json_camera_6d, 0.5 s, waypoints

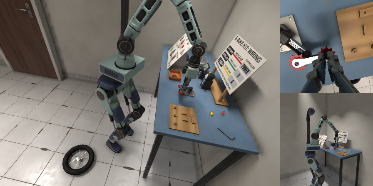R 286 -21 913, -10 75 65, -14 64 -76, 6. Base. Camera 662, 11 -74 -66
{"arm": {"position": [0.286, -0.021, 0.913], "rotation": [0.985, 0.167, -0.036, -0.136, 0.638, -0.758], "gripper": 0.006}, "base": [0.000, 0.000, 0.000]}

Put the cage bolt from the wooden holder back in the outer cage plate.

{"arm": {"position": [0.285, -0.021, 0.917], "rotation": [0.981, 0.189, -0.051, -0.162, 0.637, -0.753], "gripper": 0.020}, "base": [0.000, 0.000, 0.000]}
